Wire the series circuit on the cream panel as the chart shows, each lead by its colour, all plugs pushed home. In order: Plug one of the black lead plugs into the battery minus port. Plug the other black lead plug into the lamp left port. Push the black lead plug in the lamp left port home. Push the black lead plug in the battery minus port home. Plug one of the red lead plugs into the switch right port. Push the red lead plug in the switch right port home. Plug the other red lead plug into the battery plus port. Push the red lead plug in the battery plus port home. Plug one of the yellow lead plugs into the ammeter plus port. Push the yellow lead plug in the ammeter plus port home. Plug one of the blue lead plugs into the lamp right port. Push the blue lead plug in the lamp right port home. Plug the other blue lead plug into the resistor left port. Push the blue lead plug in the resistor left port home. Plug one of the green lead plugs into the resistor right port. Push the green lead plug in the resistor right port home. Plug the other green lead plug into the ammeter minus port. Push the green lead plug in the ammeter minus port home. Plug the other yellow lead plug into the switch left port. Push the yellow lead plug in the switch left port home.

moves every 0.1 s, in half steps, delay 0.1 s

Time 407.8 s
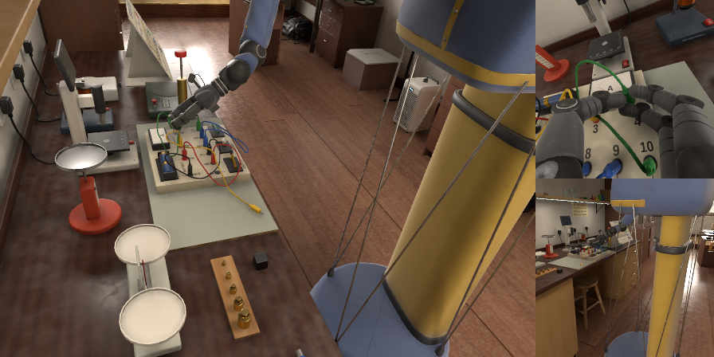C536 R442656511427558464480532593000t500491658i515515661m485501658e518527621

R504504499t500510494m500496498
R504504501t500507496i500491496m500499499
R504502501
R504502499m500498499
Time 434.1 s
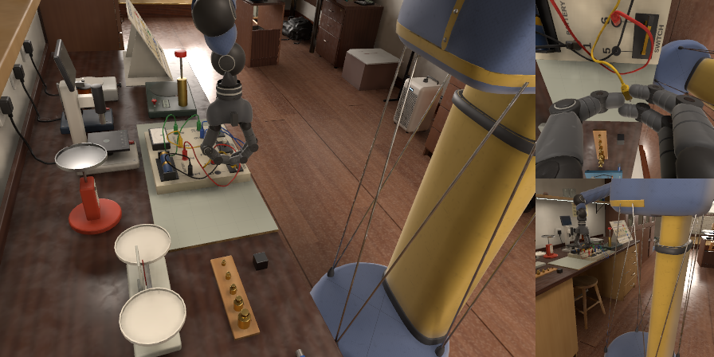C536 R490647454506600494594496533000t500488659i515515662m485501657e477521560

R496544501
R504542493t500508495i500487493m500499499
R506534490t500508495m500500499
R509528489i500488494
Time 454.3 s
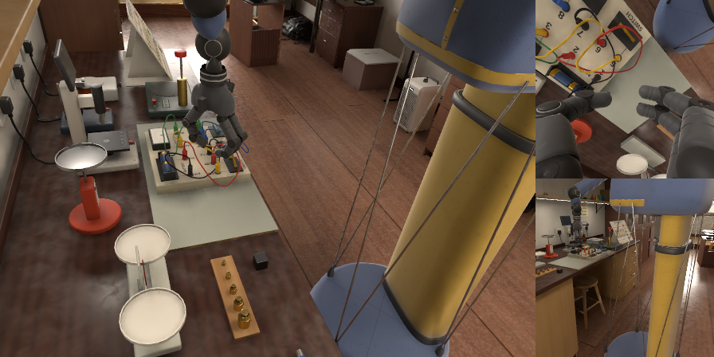C536 R479633451500600500587500450043t500467659i515532660m485532660e469489543

R501484498
hold
hold
R504498499
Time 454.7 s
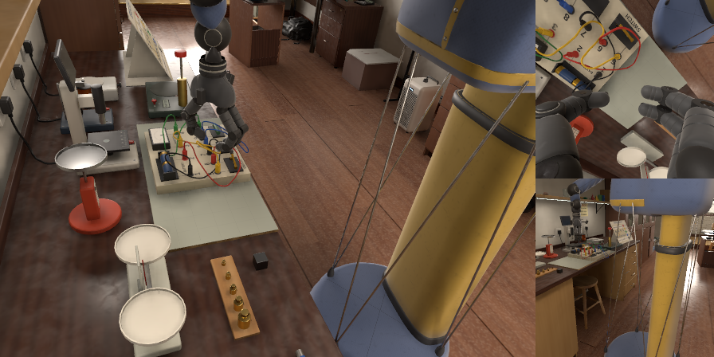C536 R479630451500600500587500450045t500466659i515533660m485533660e469488543

R504494499t500498502i500502502m500503502
R509482493
R513468486t500497503i500505505m500505505
R519450478t500497504i500504505m500504505e499470488
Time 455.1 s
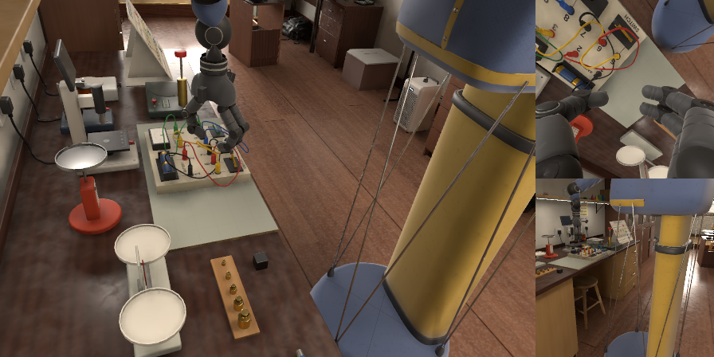C536 R480627449500600500587500450050t500463661i515536663m485536663e468486542

R522436475i500504505m500503505e499456488
R521440478t500496505i500503504m500502504
R516456483
R510478491
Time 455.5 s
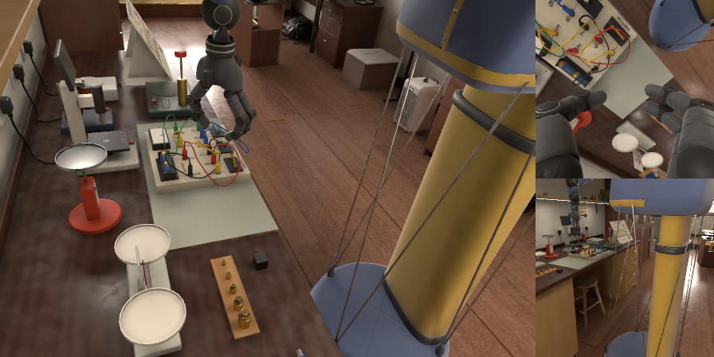C536 R484616445500600500587500450059t500459667i515541669m485540668e468478539

hold
R501498498
hold
hold
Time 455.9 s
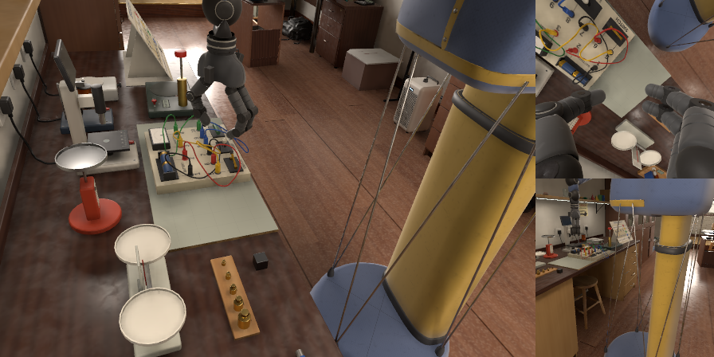C536 R484615445500600500587500450060t500458667i515541669m485540669e468478539

hold
hold
R503496497
hold
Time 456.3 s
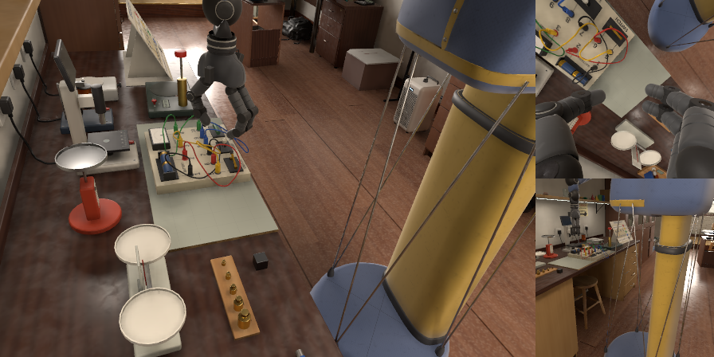C536 R484615445500600500587500450060t500458667i515541669m485540669e468478539

hold
hold
hold
hold
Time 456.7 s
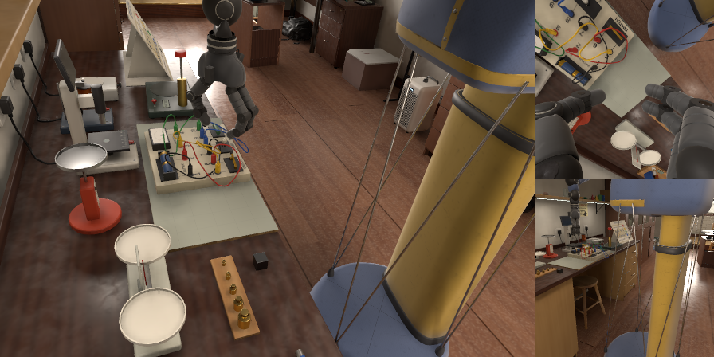C536 R484615445500600500587500450060t500458667i515541669m485540669e468478539

done
